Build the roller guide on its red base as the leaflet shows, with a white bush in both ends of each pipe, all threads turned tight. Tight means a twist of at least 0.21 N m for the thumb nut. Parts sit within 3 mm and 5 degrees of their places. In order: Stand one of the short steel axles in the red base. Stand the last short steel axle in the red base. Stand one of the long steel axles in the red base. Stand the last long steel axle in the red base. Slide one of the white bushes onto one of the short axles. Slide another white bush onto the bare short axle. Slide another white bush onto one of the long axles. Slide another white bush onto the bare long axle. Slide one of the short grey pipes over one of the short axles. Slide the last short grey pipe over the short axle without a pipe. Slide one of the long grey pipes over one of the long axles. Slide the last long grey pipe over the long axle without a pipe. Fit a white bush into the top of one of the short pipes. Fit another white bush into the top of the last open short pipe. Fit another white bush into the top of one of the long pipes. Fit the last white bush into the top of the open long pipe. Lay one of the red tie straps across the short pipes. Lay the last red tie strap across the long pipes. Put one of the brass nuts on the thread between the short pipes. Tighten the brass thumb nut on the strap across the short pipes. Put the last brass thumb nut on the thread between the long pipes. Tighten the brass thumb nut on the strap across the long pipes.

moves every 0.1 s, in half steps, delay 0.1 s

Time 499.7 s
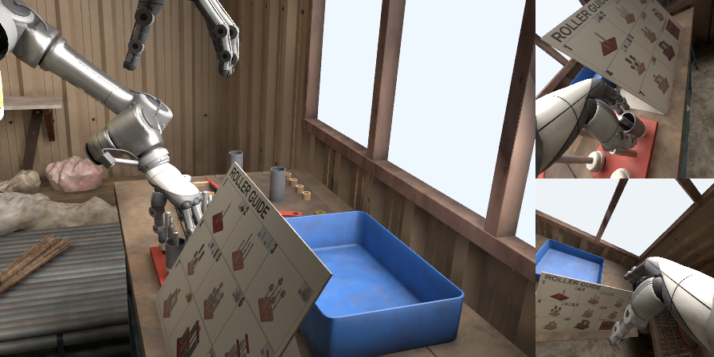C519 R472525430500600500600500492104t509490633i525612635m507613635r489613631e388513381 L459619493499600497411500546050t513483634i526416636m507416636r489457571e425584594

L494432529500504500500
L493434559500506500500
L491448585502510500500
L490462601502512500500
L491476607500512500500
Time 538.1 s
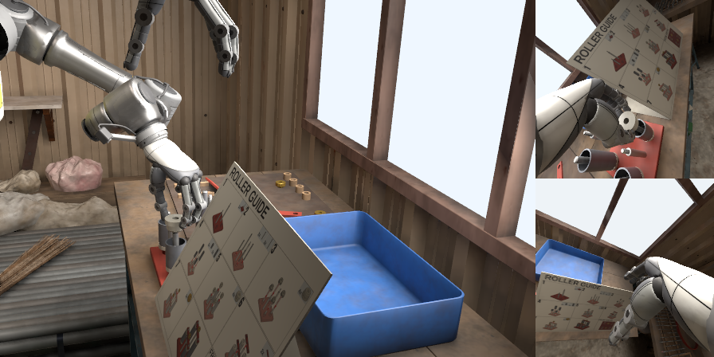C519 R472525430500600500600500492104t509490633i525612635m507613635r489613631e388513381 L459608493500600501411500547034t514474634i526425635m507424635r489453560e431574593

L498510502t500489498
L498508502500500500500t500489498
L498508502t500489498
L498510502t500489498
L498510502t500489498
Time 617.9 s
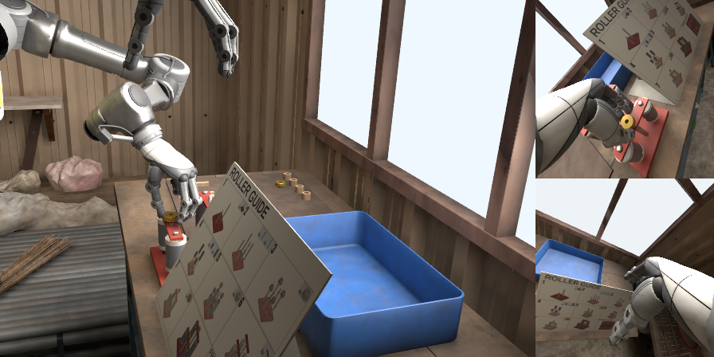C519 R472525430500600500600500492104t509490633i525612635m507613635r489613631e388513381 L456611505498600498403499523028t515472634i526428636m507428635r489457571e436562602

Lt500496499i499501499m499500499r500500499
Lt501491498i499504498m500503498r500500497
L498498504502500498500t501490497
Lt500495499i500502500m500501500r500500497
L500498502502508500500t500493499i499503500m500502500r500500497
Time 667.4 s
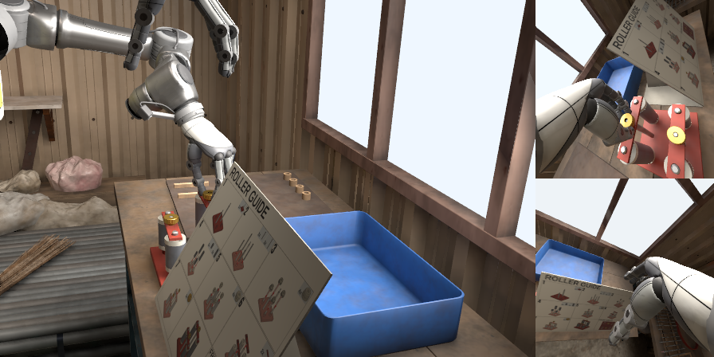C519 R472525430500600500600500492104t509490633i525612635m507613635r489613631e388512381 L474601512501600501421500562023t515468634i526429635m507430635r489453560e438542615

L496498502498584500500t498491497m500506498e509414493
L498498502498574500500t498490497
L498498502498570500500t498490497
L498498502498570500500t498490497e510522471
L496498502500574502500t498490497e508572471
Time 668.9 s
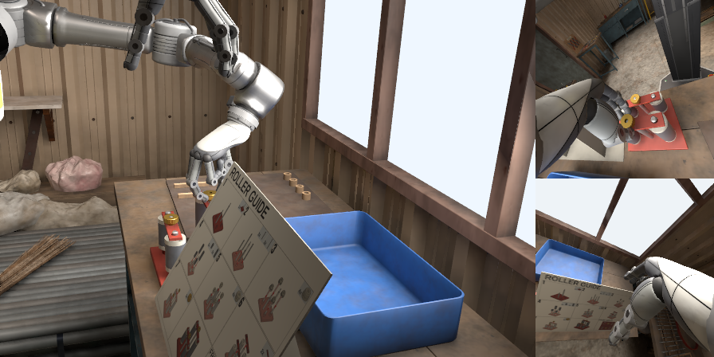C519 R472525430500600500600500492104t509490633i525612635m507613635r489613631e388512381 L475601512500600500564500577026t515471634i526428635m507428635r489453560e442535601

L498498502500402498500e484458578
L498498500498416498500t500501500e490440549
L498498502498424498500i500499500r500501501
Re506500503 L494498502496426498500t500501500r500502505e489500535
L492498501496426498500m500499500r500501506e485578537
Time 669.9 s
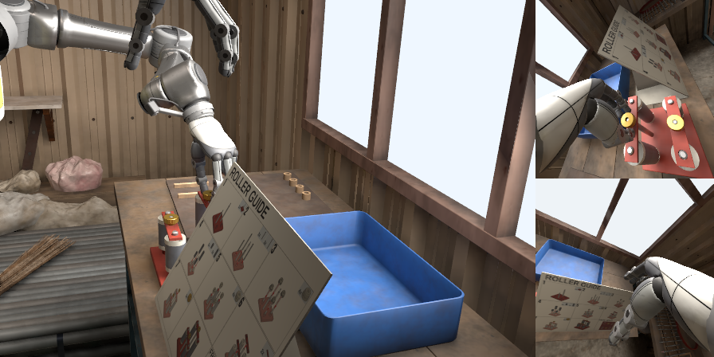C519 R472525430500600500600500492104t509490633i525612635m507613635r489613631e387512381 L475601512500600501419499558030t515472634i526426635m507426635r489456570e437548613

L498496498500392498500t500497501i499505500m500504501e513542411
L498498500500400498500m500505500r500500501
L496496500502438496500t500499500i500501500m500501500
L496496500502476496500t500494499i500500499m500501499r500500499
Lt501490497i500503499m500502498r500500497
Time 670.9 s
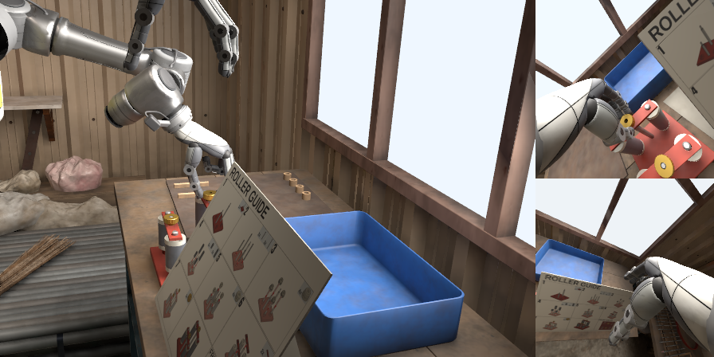C519 R472525430500600500600500492104t509490633i525612635m507613635r489613631e388512381 L474601512500600501400500497023t515470634i525430635m507431634r489456567e439553600

L498496504498612500500t501488497m500502499r500499497e487454583
L498498502498612500500t500489497r500499497
L498498502498610502500t501488497i499506499m500505499r500499497
L498498502496600502500t501488497m500505499e510408505
L500496502496586500500t500488497r500499498
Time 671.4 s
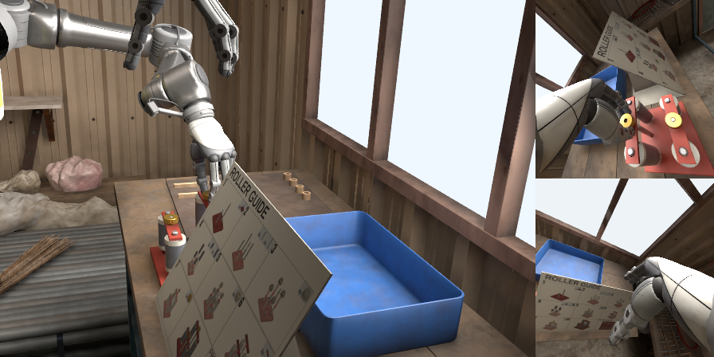C519 R472525430500600500600500492104t509490633i525612635m507613635r489613631e388512381 L474601512500600502445499584022t515469634i526430635m507430634r489455562e437539617

L500496504498580500500t500488497
L500496502498580500500t500488497r499498499e511514465
L500496502498582502500t500488497m500505498e510564455
L498496502498590502500t500488497i499507498
L498498502500602502500t500489497
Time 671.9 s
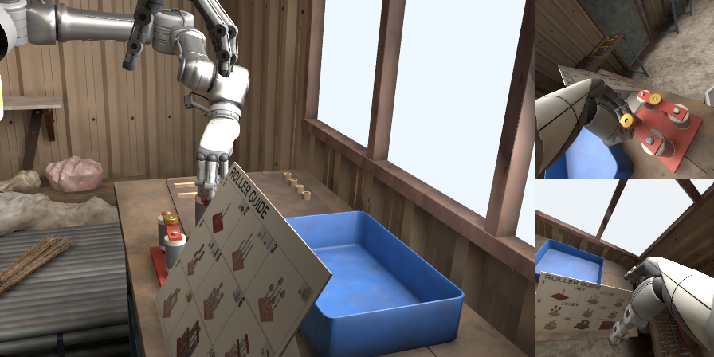C519 R472525430500600500600500492104t509490633i525612635m507613635r489613631e388512381 L475601512501600500520500598022t515468634i526430636m507431635r489453560e440534611

L498496500500610500500t500490498
L496496500500612500500t500490498m500507498e515504366
L496496500500586502500t500495499i499504499m500503499
L496498502502542502500t500499500i500499500m500499500
L496498504502486500500t500500499
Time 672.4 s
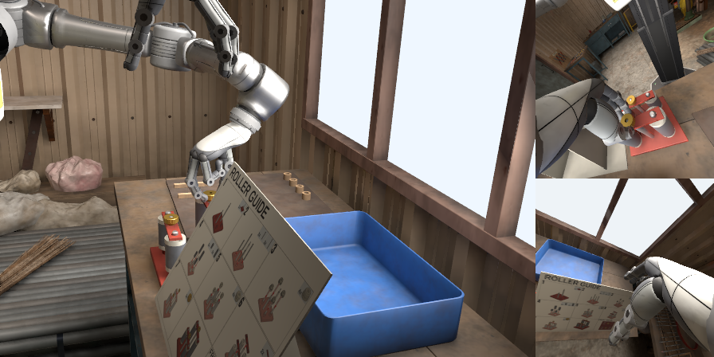C519 R472526430500600500600500492104t509490633i525612635m507613635r489613631e388512381 L475601511499600499591501541023t515469634i526429636m507430635r488453560e443539583

L496498504502432498500i500499500m500499500e498502568
L496498504500400500500t500500499i500499500m500499500
L496498504498390500500t500501500i500499500m500499500e485492610
L496498502498394500500t500502500i500497500m500498500
L496498502498404498500i500498500
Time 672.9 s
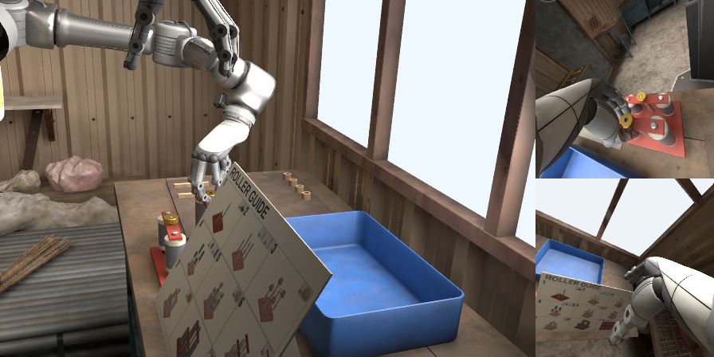C519 R472525431500600500600500492104t509490633i525612635m507613635r489613631e388512381 L475601512500600500550500586026t515470633i526427636m507428635r488453560e442537603

L498498500498412498500
L496498500498416500500r500502505e486496543
L492500501498418500500t500501501i500501500r500501505e481558536
L492500501498416498500r500501506e480598520
L498498502498402496500r501501506
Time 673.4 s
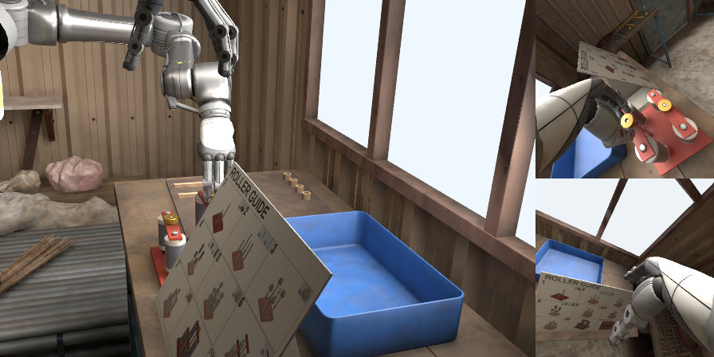C519 R472525430500600500600500492104t509490633i525612635m507613635r489613631e388512381 L474601512499600501470499595030t515472634i526425636m507426635r489455564e437537618

L498498500498392496500
L498498498500390498500r500502504
L498498498500388498500t501497500i500504500m500503500r500501502
L498498500502388498500t501494500i500506500m500505500e510542403
L498498500502402498500t500499500m500505500
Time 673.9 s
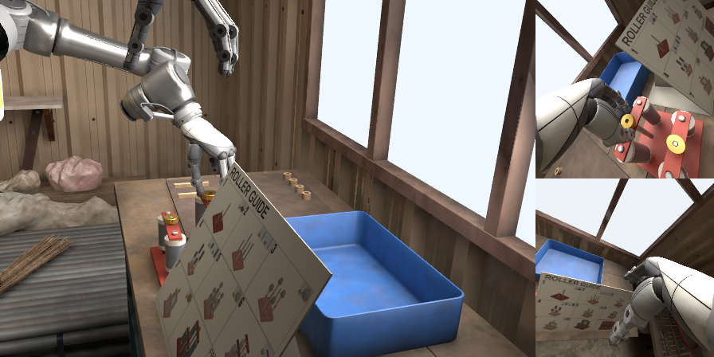C519 R472525430500600500600500492104t509490633i525612635m507613635r489613631e388512381 L474601512499600499402500519028t515472635i526428636m507428635r489457571e436559603

L498498500504444498500t500496499i499501499m500500499
L496498502504482498500t501490497i499502498m500501498r500500498
Lt502485496i499504498m500503498r500500497
Lt501486496m500504499r500500497
L500498502500512500500t501487497i499505499m500504499r500500497
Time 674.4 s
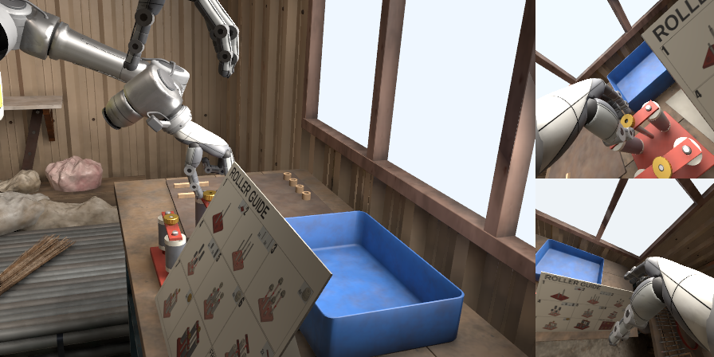C519 R472525430500600500600500492104t509490633i525612635m507613635r489613631e388512381 L474601512500600501401501484024t515470634i525430635m507430634r489457569e437562596

L500498502500554500500t501488497r500500497e500476552
L500498502500594500500t501487497r500500497
L498498504498610500500t501487497r500500497
L498498504498612500500t501487497r500499497e491452581
L500498502498612500500t500488497r500499497
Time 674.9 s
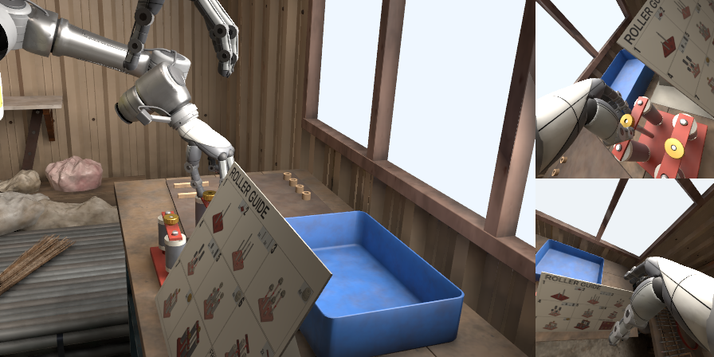C519 R472525430500600500600500492104t509490633i525612635m507613635r489613631e388512381 L474601512500600501408500540023t515469634i525430635m507430634r489456565e436555610

L500498502498610502500t500488497i500506499m500504499
L498498502496600502500t500488497r500499498e513414509
L500498504496590500500t500488497
L502496504498586500500t500488497r500499499
L500496502498586500500t500489497m500505498r500498499e516504452
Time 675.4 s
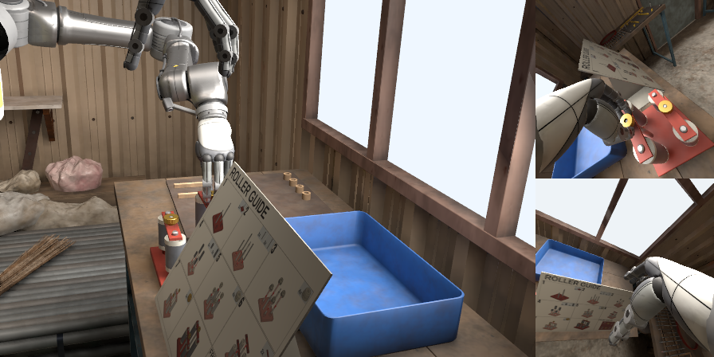C519 R472525430500600500600500492104t509490633i525612635m507613635r489613631e388512381 L474601512501600501480500598023t515469634i526430635m507430635r489455561e438536617

L498498500498590502500t500490497
L498498500500600502500t500490497
L498496500500610502500t500490497
L496496500500612502500t500490497i498507498
L496496500500602502500t500493499i499505499m500504499e508494375
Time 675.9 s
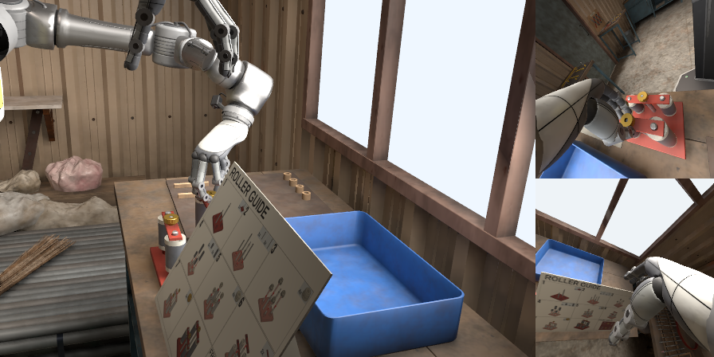C519 R472525430500600500600500492104t509490633i525612635m507613635r489613631e388512381 L475601512500600499572501570022t516468634i526429636m507430635r489453560e443540592

L496496502500560500500t500498500i500501500m500501500
L496498502502510500500t500499500i501499500m500499500
L496498504502452500500t500500499i500499500
L496498504500410500500i500499500m500499500
L496498504500392500500t500500499i500499500m500498500e487498609
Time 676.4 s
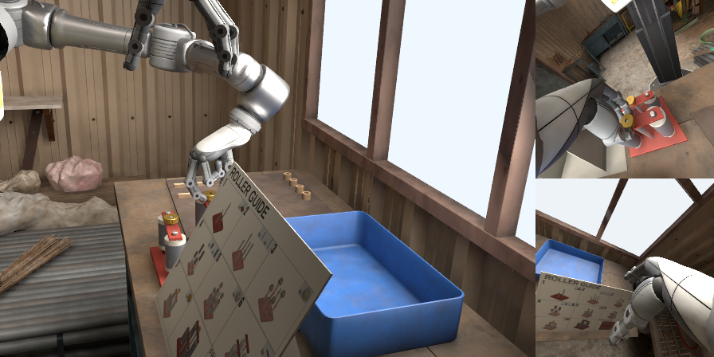C519 R472525430500600500600500492104t509490633i525612635m507613635r489613631e388512381 L475601511500600500584500554025t515470634i527428636m507429635r489453560e443539588

L496498504500390498500t500501500i500498500m500497500
L498498502498398498500i500498500
L498498500496406498500
L496500500496412498500t500501500i500499500m500501500r500501502
L492500501496416500500t500502500m500501500r500503506e481546538
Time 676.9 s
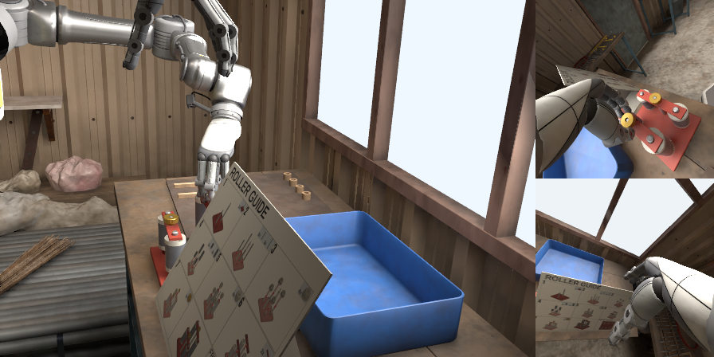C519 R472525430500600500600500492104t509490633i525612635m507613635r489613631e387512381 L475601512500600501505499600029t515471634i527426636m507426635r489453560e439535613

L492498501498414500500i499500499r500503507e478598520
L496498502498404498500e480602500
L500498500500394496500i499500500r500501504
L498498500500388496500m500499500r500500503
L498498498500388496500m500501500r500500504
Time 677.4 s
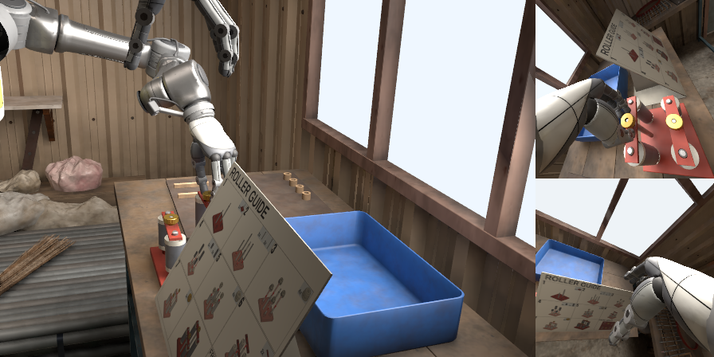C519 R472525431500600500600500492104t509490633i525612635m507613635r489613631e388512381 L474601512499600500427499568030t515473634i526426635m507426635r489456568e435552616

L498500500500388498500t500497501i500504500m500504501e508546405
L498498502502396498500i500506500
L496496502504436498500t501496500m500505500
L496498500504476498500t500497499i500501499m500501499
Lt501493498i500501499m500502498r500500498
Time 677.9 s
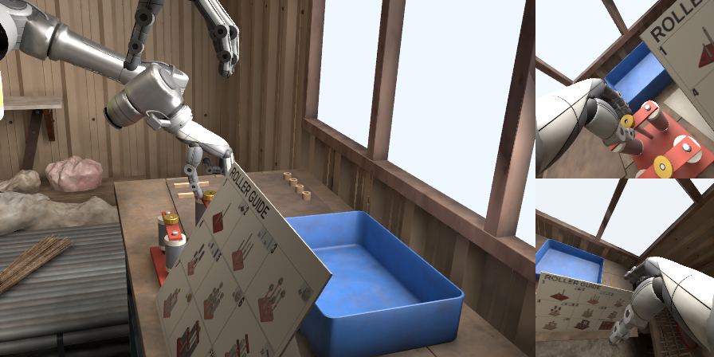C519 R472526430500600500600500492104t509490633i525612635m507613635r489613631e388512381 L474601512500600500401500485026t515472635i526430636m507430636r489456572e436564596

L498498502500500500500t501488497i499504499m500504498r500500497
L498498502t501487497m500505498r500500497
L498498502500508500500t501487497i499505499m500505499r500500497
L500498502500546500500t501487497i499506499m500505499r500500497e502478544
L500498502500588500500t501487497r500500497
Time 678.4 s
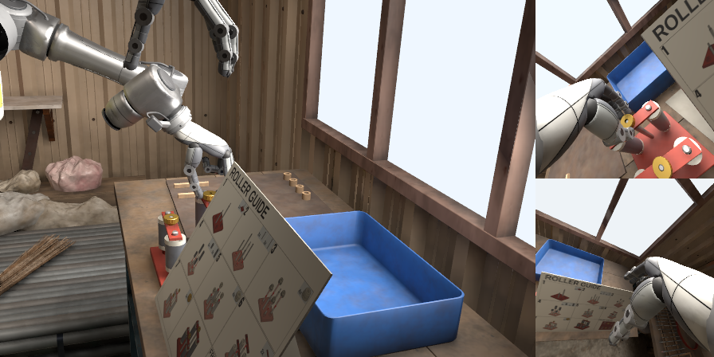C519 R472525430500600500600500492104t509490633i525612635m507613635r489613631e388512381 L474601512501600500401501486023t515470634i525430635m507431635r489456568e436564596

L498498502498608500500t501487496r500500497
L498498504498612500500t501486496i500505498r500499497e493452583
L498498502498612500500t501487497r500499497
L498500502498610502500t500487497r500499497
L496498502498602502500t500488497e513416515
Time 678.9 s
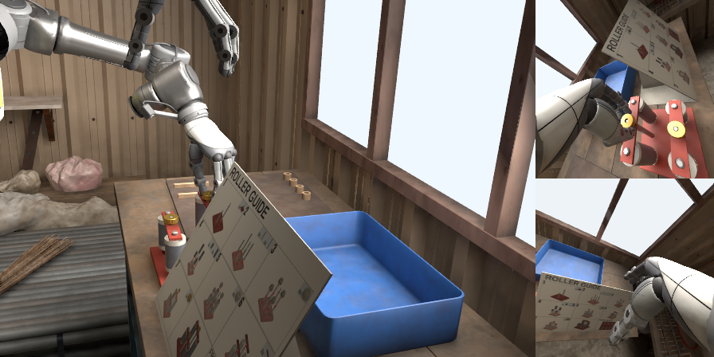C519 R472525430500600500600500492104t509490633i525612635m507613635r489613631e388512381 L474601512501600501430500571023t515470634i526431635m507431635r489455563e435552616

L498498502498594502500t500487497r500499498
L500498504498588502500t500488497
L498498502498588502500t500488497r500499499
L498498502498590502500t500489497
L498498502498600502500t500489497i498507498
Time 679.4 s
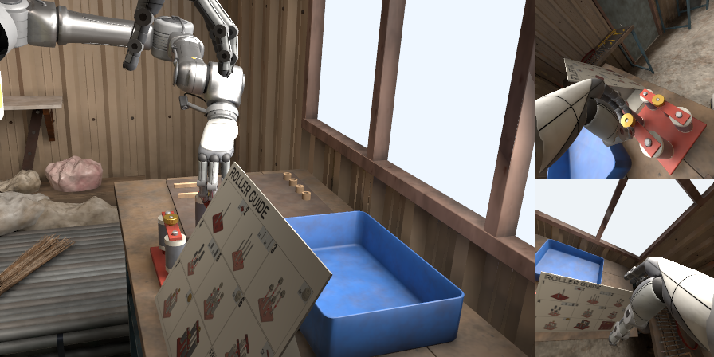C519 R472525430500600500600500492104t509490633i525612635m507613635r489613631e388512381 L475601512501600500511500599023t515469634i526430635m507431635r489454560e439537613

L496498502500608502500t500489497m500506498
L496496502500612500500t500489497e519506370
L496496502500604500500t500492498i499506499m500505498e515486368
L496498502502564502500t500497500i500502500m500502500
L496498504504516502500t500501500i501500500m500499500
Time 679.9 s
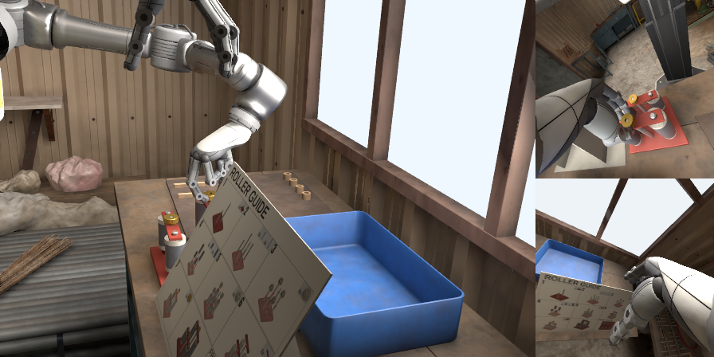C519 R472526430500600500600500492104t509490633i525612635m507613635r489613631e388512381 L475601511500600498588501548023t515469634i525429635m507430635r489454560e443539587

L496498504502458500500i500499500e499496536
L496500504502412498500i500499500m500499500
L497498506500392500500t500500499i500498500m500498500
L496498504498390500500t500502500i500498500m500497500e485482604
L498498502498400498500
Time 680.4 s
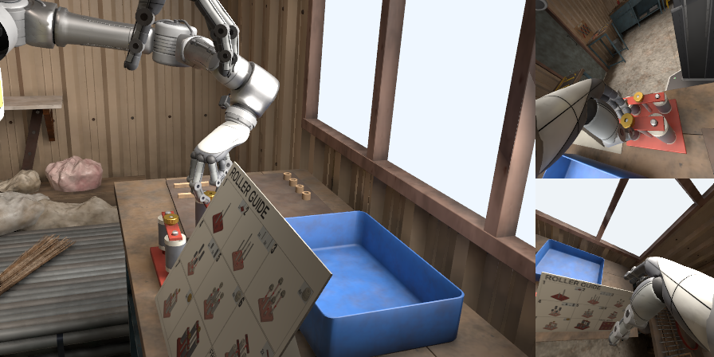C519 R472525431500600500600500492104t509490633i525612635m507613635r489613631e388512381 L475602512500600501559499581027t515470634i526427636m507428636r489454560e442537600

L498498500498410498500
L496498500498418500500
L492498501496420500500r500502505e485518539
L492498501496422498500t500501500r500503507e481580534
L494500502498414498500r500503507e481602516
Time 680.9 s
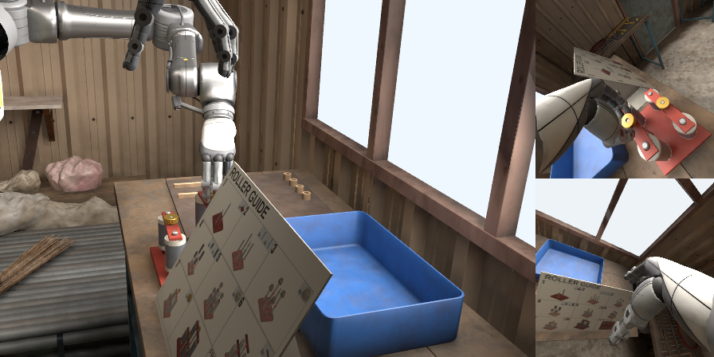C519 R472525430500600500600500492104t509490633i525612635m507613635r489613631e388512381 L474601512500600501472499596030t515472634i526426636m507426636r489455563e437536618

L498500502498400498500r500501506
L498498498500390498500
L498496498500388498500r500499503
L498498498500388496500t500497501i500504500m500504500e511548417
L498498500502388496500t501496501i500506500m500506500
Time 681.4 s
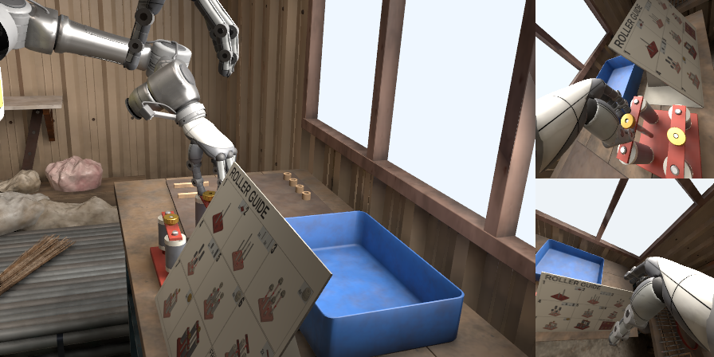C519 R472525430500600500600500492104t509490633i525612635m507613635r489613631e387512381 L474601512499600500410499543031t515473634i526426636m507426636r489457570e436553611

L498496502502412498500t501496500i500506500
L496496500502456498500i499501499m500501499
Lt501492497i499502498m500502498r500500498
Lt501487496i499504498m500504497r500500497
L498498502t501488497r500500497
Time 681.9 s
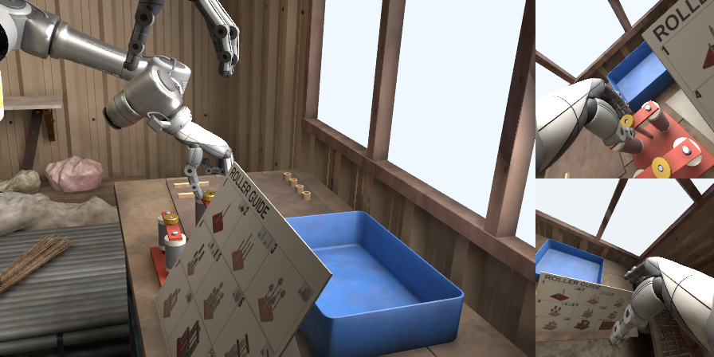C519 R472525430500600500600500492104t509490633i525612635m507613635r489613631e388512381 L474601512501600500401501483024t515470634i525430635m507430635r489456570e437560596

L500498502500524500500t501488497i499506499m499505498r500500497
L500498502500568500500t500489497r500500497e499468562
L498498504500600500500t500488497i499505499r500500497
L498498504498612500500t500488497m500504499r500500497
L498498504498614500500t500488497r500499497
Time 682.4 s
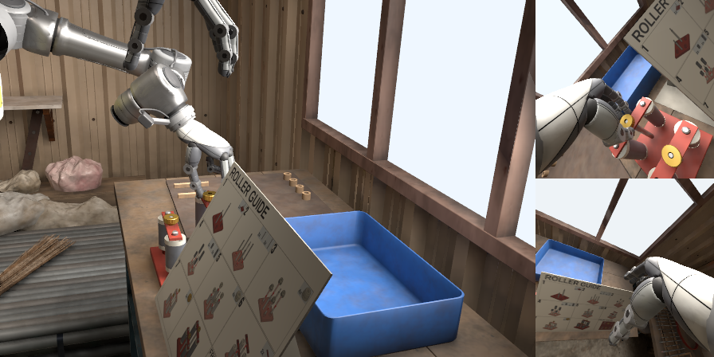C519 R472525430500600500600500492104t509490633i525612635m507613635r489613631e388512381 L474602512501600501403500526022t515470634i525431635m506431634r489456566e437554607

L498498504498612502500t500488497r500499497e498432552
L498498502498604502500t500489497r500499497e510412521
L498498502496594502500t500489498r500499498
L500498504498586500500t499489498
L502496504498582500500t499489497r500498499
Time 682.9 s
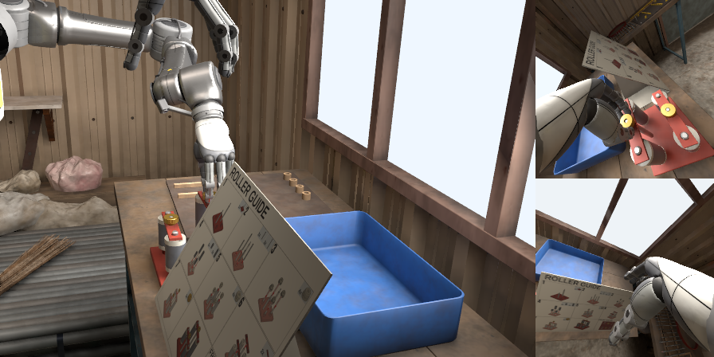C519 R472525430500600500600500492104t509490633i525612635m507613635r489613631e388512381 L474602512500600501469499595022t515469634i525431635m506431635r489455561e438536617

L500496502498584502500t499489497e514514453
L500498502498588502500t499490497
L498498502500600502500t499490497i499507498
L498496500500608502500t499490497
L498496500500612502500t498491498
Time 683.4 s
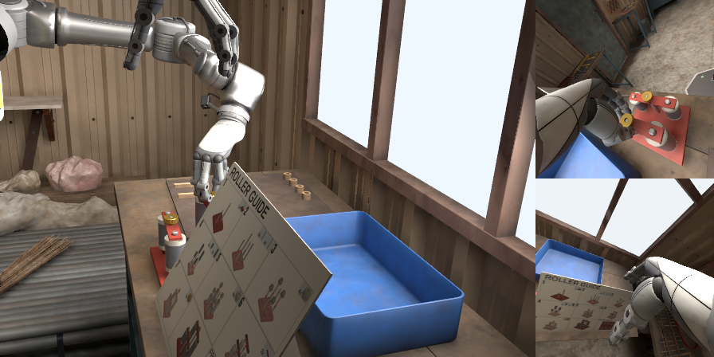C519 R472525430500600500600500492104t509490633i525612635m507613635r489613631e388512381 L475602512501600500549500587022t516468634i526429635m506430635r489453560e441537604

L496496500500598500500t499494499i499505499m500504499e510496377
L496496500500556500500t500499500i500501500m500501500
L496498502502504500500t500500499i500499500m500499500
L496498504502446500500i500499500
L498498504500406500500t500500499i500499500m500498500e492500599
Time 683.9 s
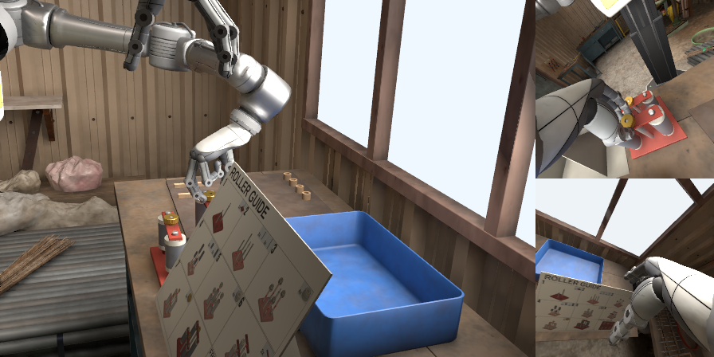C519 R472525430500600500600500492104t509490633i525612635m507613635r489613631e388512381 L475602512500600499591501543024t515470634i526429635m506430635r489453560e443538585

L498498504500392500500t500501500i500499500
L496498504500392500500i500498500m500498500
L496498502498400498500
L496498502496410498500t500501500e487464559
L496498500496416500500r500501501e488480543
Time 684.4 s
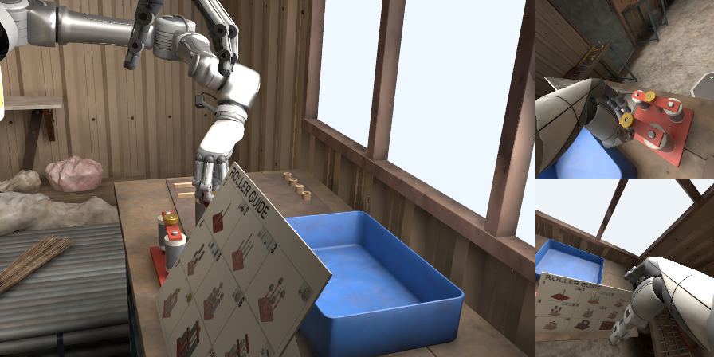C519 R472525430500600500600500492104t509490633i525612635m507613635r489613631e387512381 L475602512500600501521499598028t515471633i526426636m506427635r489453560e440534610

L494498501498418500500t500501501m500499500r500502505e483546536
L492500501498418498500t500501501r500503507e478594528
L496500502498406498500r500502507e482600504
L498498500498394498500t500501500r500501505
L498498500500388496500r500500504
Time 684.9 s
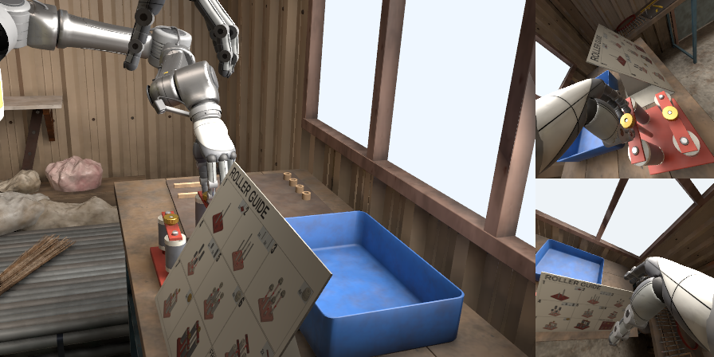C519 R472525430500600500600500492104t509490633i525612635m507613635r489613631e388512381 L474602512499600501444499583030t515472634i526426636m506426635r489456567e436545618

L498498498500388496500t500498500i500502500m501501500r500500503
L498498498502388498500t501495500i500505500m501505500e510544407
Re508506503 L498500502502394498500i500506500
L498498502502430498500t500500499m500505500
Lt500495498i499501499m500500499
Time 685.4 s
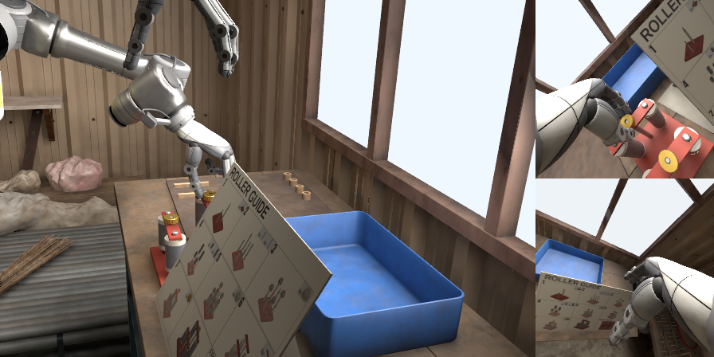C519 R472525430500600500600500492104t509490633i525612635m507613635r489613631e388512381 L474601512500600499400500495025t515471635i526430636m507430635r489456571e437560600

L498498502502494500500t501490497i499502498m499502498r500500497
Lt501485497i499504498m499503498
Lt501486497r500500497
L498496502502506498500t501487497r500500497
L500498502500542500500t501488497i499505499r500500497
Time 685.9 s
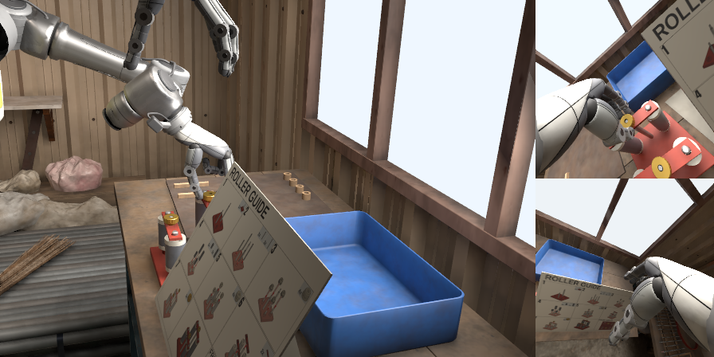C519 R472525430500600500600500492104t509490633i525612635m507613635r489613631e388513381 L474602512500600500401500483023t515470634i526430635m506430634r489456568e437562596

L500498502500584500500t500488497r500500497e497466579
L499498506500606500500t500488497r500500497
L499498506498612500500t500488497r500499497
L500498504498612500500t500488497r500499497e496442567
L500498504498612502500t500489497m500504499
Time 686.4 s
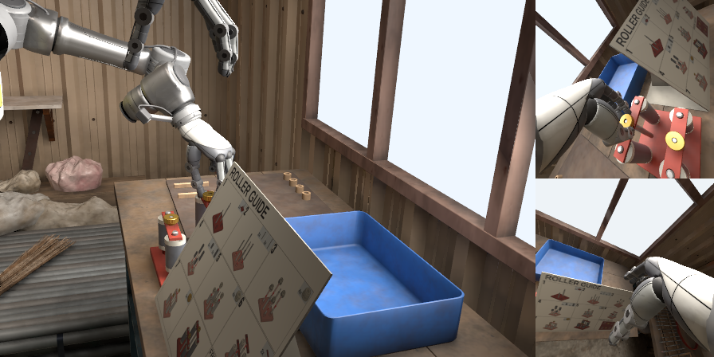C519 R472525430500600500600500492104t509490633i525612635m507613635r489613631e388512381 L474602511501600501415500553022t515469634i525431635m506430634r489456564e436553613

L500498504498602502500t500489497r500499498e513410513
L502498504496592500500t499489497
L502496504496586500500t499489497r499499499
L502496504498584500500t499489497e515498459
L502498502500586502500t499490498i499506499
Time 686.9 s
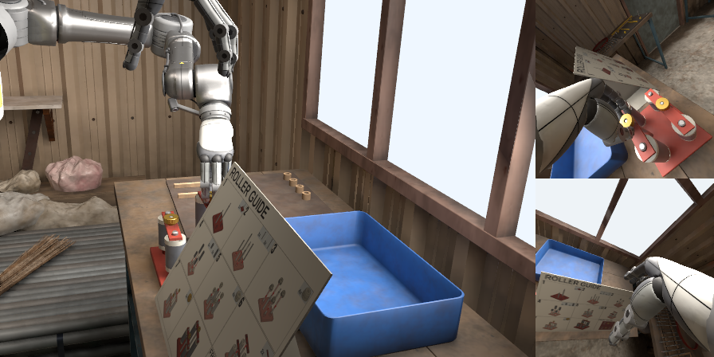C519 R472525430500600500600500492104t509490633i525612635m507613635r489613631e388512381 L474602512501600500491500600022t515469634i525430635m506430635r489454561e438534616

L500498502500594502500t499490497
L498496500498604502500t499490497i499507498
L498498500498610502500t498491498
L498498500500612500500t498492498i499506498e514500362
L496496500502580500500t499496499i500503499m500502499
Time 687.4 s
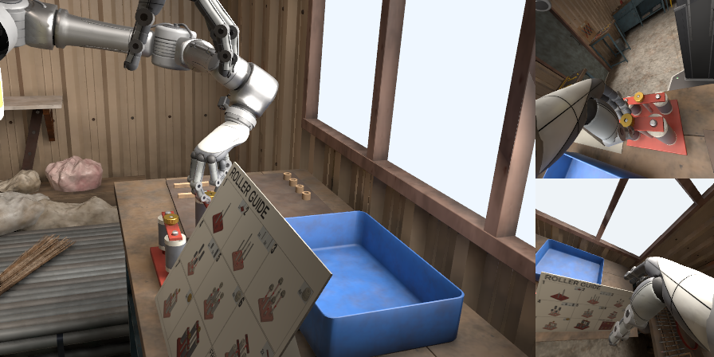C519 R472525430500600500600500492104t509490633i525612635m507613635r489613631e388512381 L475602512500600499573501569022t516468634i526430635m506430635r488454561e442540595

Lt500500499i500500501m500499500
L496498502502474500500t500500499i500499500
L498498504500422500500i500499500m500499500e495504581
L499498506500396500500t500500501i500498500m500498500
L496498504500390500500t500501500i500498500m500498500
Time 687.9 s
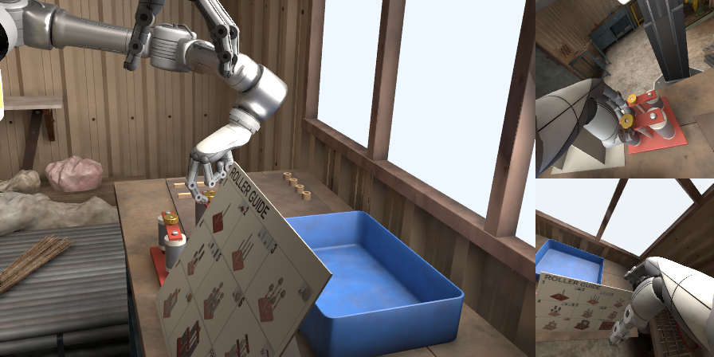C519 R472525430500600500600500492104t509490633i525612635m507613635r489613631e388512381 L475602511500600500578500563026t515470633i526428636m506429635r488454561e443539592

L496498502498396498500i499498500m500498500e484478592
L496498502496406498500
L496498502496412498500t500501500r500501503
L494500501498418500500t500501501r500501506e485514539
L494500501498420500500t500502501e478582530
